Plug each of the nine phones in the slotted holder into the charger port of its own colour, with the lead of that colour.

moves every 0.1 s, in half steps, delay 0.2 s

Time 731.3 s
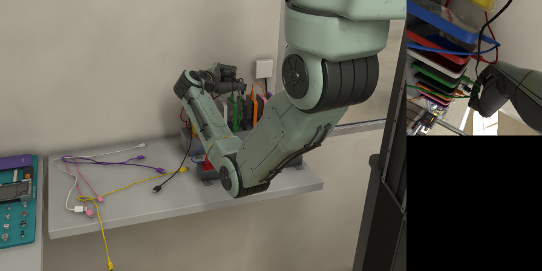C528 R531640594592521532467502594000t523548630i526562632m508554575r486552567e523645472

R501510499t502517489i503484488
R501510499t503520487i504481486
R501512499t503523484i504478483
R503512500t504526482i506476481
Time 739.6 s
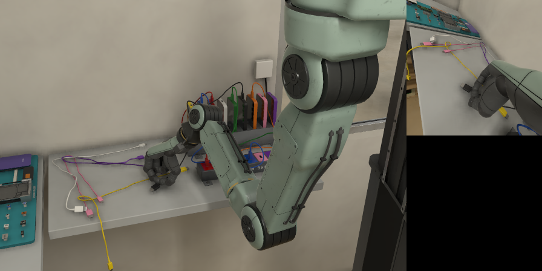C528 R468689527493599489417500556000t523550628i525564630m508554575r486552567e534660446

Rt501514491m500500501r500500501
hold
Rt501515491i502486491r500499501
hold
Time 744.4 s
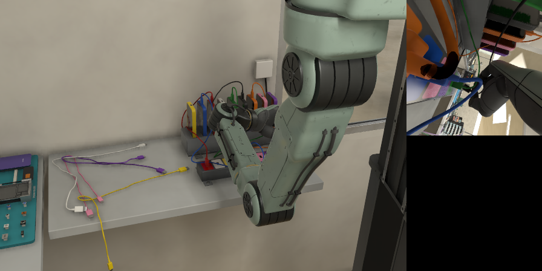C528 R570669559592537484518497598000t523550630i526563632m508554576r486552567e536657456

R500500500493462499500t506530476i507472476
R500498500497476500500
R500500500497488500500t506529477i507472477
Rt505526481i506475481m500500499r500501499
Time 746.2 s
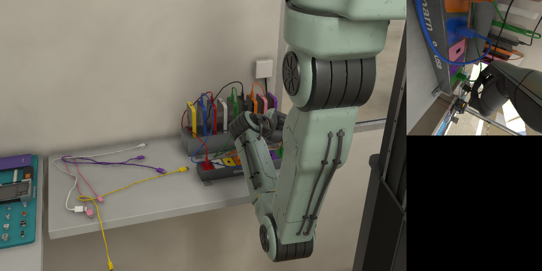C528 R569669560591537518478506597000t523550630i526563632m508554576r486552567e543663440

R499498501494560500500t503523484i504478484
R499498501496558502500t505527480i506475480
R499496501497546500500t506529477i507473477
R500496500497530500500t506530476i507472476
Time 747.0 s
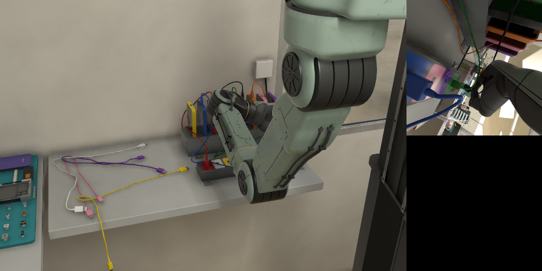C528 R569668558584537460539511592000t522550629i525563632m508554576r486551567e533648470

Rt503518488i504482488
Rt502515490i503485490m500500499
R500500500500498500500m500499501
R499500499497492497500m500499502r500500501
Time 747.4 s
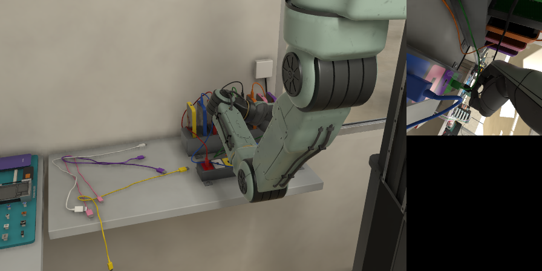C528 R569669558584538460539511592000t522550630i525563632m508555573r486552566e533648471

R497502500497486495500
R494504500494476492500
R494506500491470489500m500500501
R496504499492472491500
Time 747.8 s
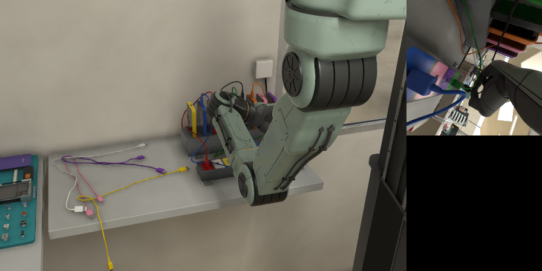C528 R569669559587535465534512593000t523550630i526563632m508554575r486552566e533650468

R497502500494478492500
R499502499496488496500
Rr500499501
hold
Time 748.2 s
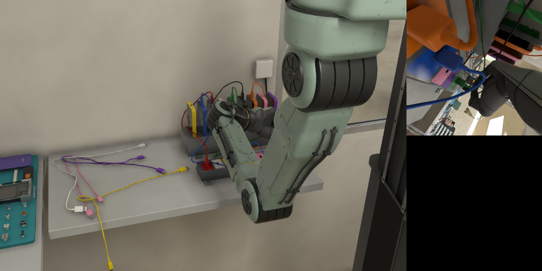C528 R568669559594527481515516598000t523550630i526563632m508554575r486552566e535655460

hold
R500506500
R500510500
R500510500
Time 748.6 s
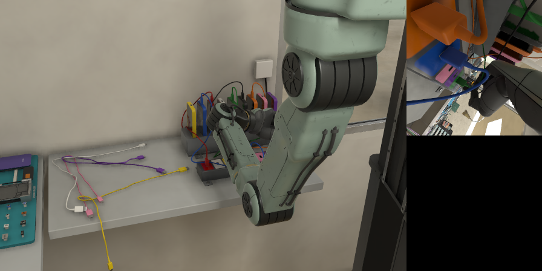C528 R568670559595527482514517598000t523550630i526563632m508554575r486551567e535655459

R500510500
R500508500
R500508500
R500512500t502518488i503482487
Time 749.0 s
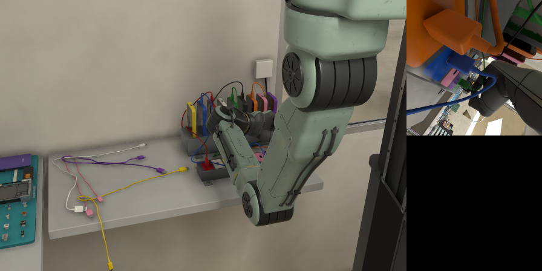C528 R568672559595527482514517598000t523550630i526563632m508554575r486551567e535655459

R500512500t503521486i504479485
R500510500t504524483i505477482
Rt505526481i506475480
Rt506529478i507473477
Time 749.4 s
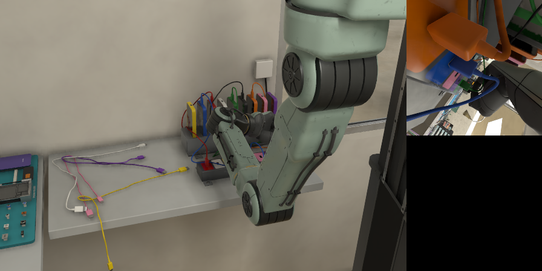C528 R568673560595527482514516598000t523550630i525563632m508554575r486551567e535655459

Rt506530477i507472476
hold
hold
hold
hold
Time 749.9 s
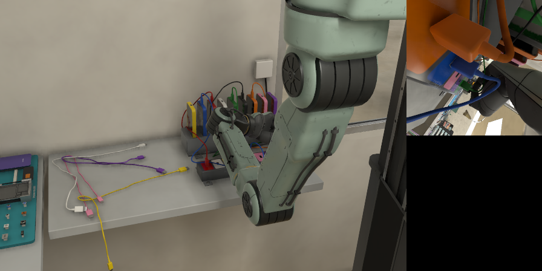C528 R568673560595527482514516598000t522550629i525564632m508554575r486551567e535655459

hold
hold
hold
hold
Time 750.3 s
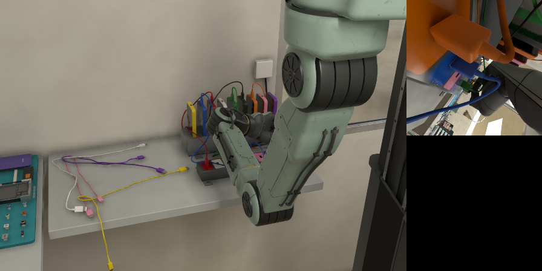C528 R568673560595527482514516598000t522552628i525564632m508554575r486551567e535655459

hold
hold
hold
hold
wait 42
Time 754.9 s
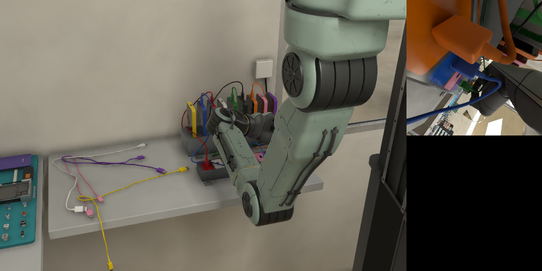C528 R568673560595527482514516598000t522552628i525564632m508554575r486551567e535655459

hold
Ri507471475
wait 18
R500510497
R499516499
R500520500
R501522499
hold
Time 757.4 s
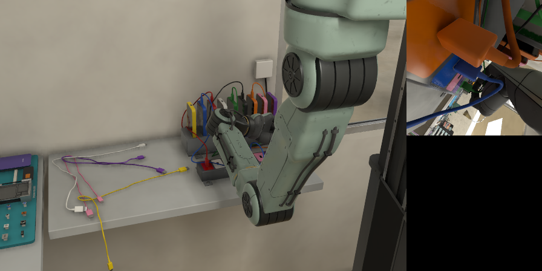C528 R568674560595527482514516598000t522552628i525564632m508554575r486551567e535655459

hold
hold
R503524497
R503526497
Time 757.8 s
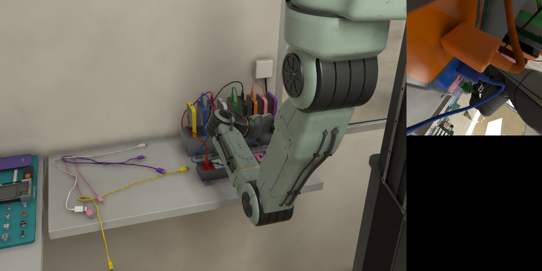C528 R568674560595527483514515598000t522552628i525564632m508554575r486551567e535655459

hold
hold
hold
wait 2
R501512499499500499500t505525482i506474479m500500501r500500501
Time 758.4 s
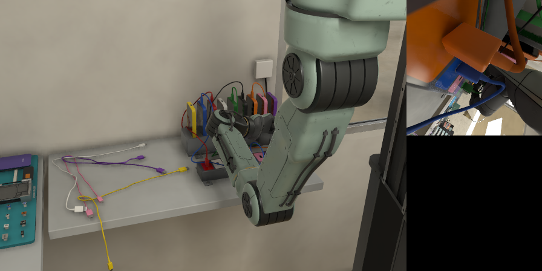C528 R568674560595527483514515598000t522552628i525564632m508554575r486551567e535655459

R500502500500500500500t503511491i503487489m500498504r500498505
R501498501t501493499i500504497m500498507r500497509
R501498499t501487501i499511499m500499512r500500508
R500496497t500486502m500500511r500499507
R496492499t500490502m500500506r500499505
